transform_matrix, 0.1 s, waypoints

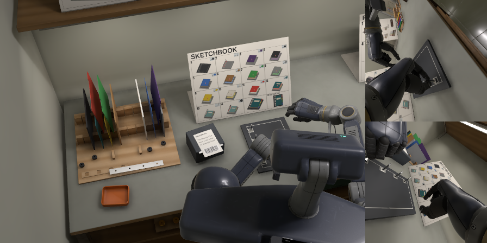R 668 8 97, 38 41 -83, 3 89 46, 9, tips 15 30 124, 15 64 126, 6 44 74, -10 40 66, -21 39 60. L 491 84 47, 26 37 -89, -61 78 15, 0, tips 15 -38 124, 16 -54 125, 6 -44 67, -10 -41 59, -21 -41 54. Base. Camera -486 124 1422, 61 18 -77, 23 -97 -4
right matrix: -0.924 0.031 0.381 0.668 0.200 0.889 0.413 0.008 -0.325 0.458 -0.827 0.097; gripper: 0.009; thumb: 0.015 0.030 0.124; index: 0.015 0.064 0.126; middle: 0.006 0.044 0.074; ring: -0.010 0.040 0.066; little: -0.021 0.039 0.060
left matrix: -0.751 -0.607 0.259 0.491 -0.503 0.781 0.371 0.084 -0.428 0.148 -0.892 0.047; gripper: 0.000; thumb: 0.015 -0.038 0.124; index: 0.016 -0.054 0.125; middle: 0.006 -0.044 0.067; ring: -0.010 -0.041 0.059; little: -0.021 -0.041 0.054
base: 0.000 0.000 0.000

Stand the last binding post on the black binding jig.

right matrix: -0.924 0.031 0.381 0.668 0.200 0.889 0.412 0.008 -0.326 0.457 -0.828 0.097; index: 0.016 0.064 0.126; middle: 0.006 0.044 0.073; ring: -0.010 0.040 0.065
left matrix: -0.751 -0.607 0.262 0.493 -0.502 0.781 0.371 0.083 -0.430 0.147 -0.891 0.044; thumb: 0.015 -0.041 0.123; index: 0.017 -0.051 0.124; middle: 0.006 -0.044 0.068; ring: -0.010 -0.042 0.058
